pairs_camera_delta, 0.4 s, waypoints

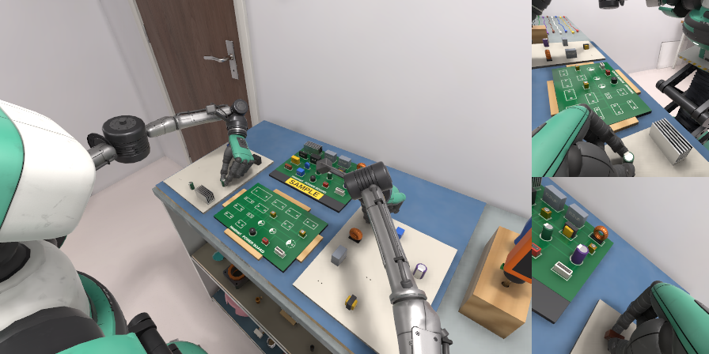R 254 94 645, 10 76 65, 69 -52 51, 0, tips 14 37 125, 16 55 126, 7 45 63, -10 43 55, -22 42 51. L -121 7 800, -43 88 22, -60 -46 66, 2, tips 15 -34 126, 16 -57 127, 7 -45 64, -10 -42 57, -22 -41 52. Base. Camera 551, -10 -76 -64

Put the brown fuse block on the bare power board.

R: position x=+0 y=+1 z=+1 thumb thumb_x=+2 thumb_y=+16 thumb_z=-5 index index_x=+2 index_y=-15 index_z=-6 middle middle_x=+0 middle_y=+0 middle_z=+0 ring ring_x=+0 ring_y=+0 ring_z=+0 little little_x=+0 little_y=+0 little_z=+0 | L: position x=+0 y=+0 z=+2 grip=+1 thumb thumb_x=+0 thumb_y=+3 thumb_z=-1 index index_x=+0 index_y=-2 index_z=+0 middle middle_x=+0 middle_y=+0 middle_z=-1 ring ring_x=+0 ring_y=+0 ring_z=-1 little little_x=+0 little_y=+0 little_z=+1 | base forward=+0 left=+0 turn_left=+0.0
